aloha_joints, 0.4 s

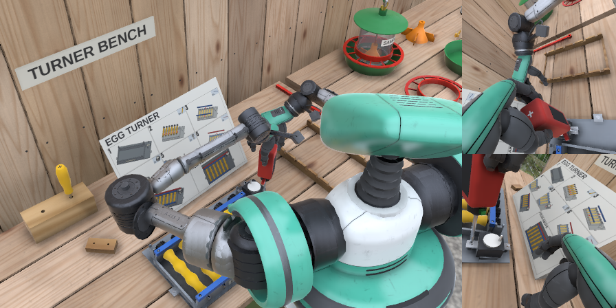R joints 62 25 -61 54 106 -67 -65, 564 -74 100, -8 21 -97, 20 96 19, 69, tips 15 5 124, 24 89 126, 6 88 125, -10 41 66, -21 39 60. L joints 76 40 -78 119 56 -67 40, 427 -6 212, 2 -1 -100, -76 65 -2, 35, tips 16 -21 124, 25 -71 125, 8 -71 125, -10 -43 56, -22 -42 51. Torso joints 356. Base. Camera -401 447 1123, 66 -28 -70, -38 -93 1
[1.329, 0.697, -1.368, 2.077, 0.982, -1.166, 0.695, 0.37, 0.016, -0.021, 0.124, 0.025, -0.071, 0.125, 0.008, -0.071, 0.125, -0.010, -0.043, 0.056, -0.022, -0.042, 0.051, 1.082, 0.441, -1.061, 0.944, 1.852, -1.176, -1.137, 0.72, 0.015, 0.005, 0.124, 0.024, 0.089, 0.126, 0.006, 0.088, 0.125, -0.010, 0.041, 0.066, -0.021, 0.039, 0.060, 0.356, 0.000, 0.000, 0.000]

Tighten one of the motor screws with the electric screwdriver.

[1.320, 0.698, -1.375, 2.074, 0.975, -1.159, 0.694, 0.21, 0.022, -0.067, 0.103, 0.021, -0.046, 0.116, 0.005, -0.047, 0.115, -0.010, -0.043, 0.055, -0.022, -0.042, 0.051, 1.083, 0.438, -1.061, 0.938, 1.853, -1.178, -1.139, 0.72, 0.015, 0.005, 0.124, 0.024, 0.089, 0.126, 0.006, 0.088, 0.125, -0.010, 0.041, 0.067, -0.021, 0.039, 0.060, 0.356, 0.000, 0.000, 0.000]
